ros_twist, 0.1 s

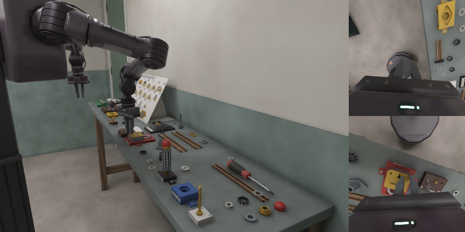R 397 -87 51, 0 0 -100, -7 100 0, 15. L 381 362 171, 0 0 -100, 77 -64 0, 18. Base. Camera -245 -999 411, 70 67 -26, 69 -72 -1

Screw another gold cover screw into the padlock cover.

right_twist: {linear: {x: -0.001, y: 0.000, z: 0.094}, angular: {x: 0.07, y: -0.08, z: -0.02}}
right_gripper: {position: 0.018}
left_twist: {linear: {x: 0.000, y: 0.000, z: 0.000}, angular: {x: 0.00, y: 0.00, z: 0.00}}
left_gripper: {position: 0.018}
cmd_vel: {linear: {x: 0.000, y: 0.000}, angular: {z: 0.00}}
